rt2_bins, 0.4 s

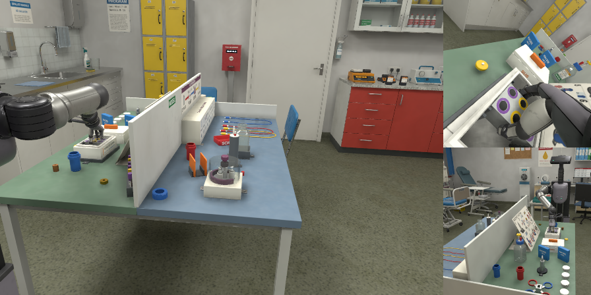R 657 -7 57, -8 7 -99, 100 1 -8, 56, tips 13 6 104, 20 74 105, 5 75 105, -8 36 47. Base. Camera -661 -717 560, 94 8 -34, 10 -99 3

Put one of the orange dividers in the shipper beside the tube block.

0 128 128 143 128 128 128 33 128 122 128 128 132 128 128 131 128 128 128 133 128 128 128
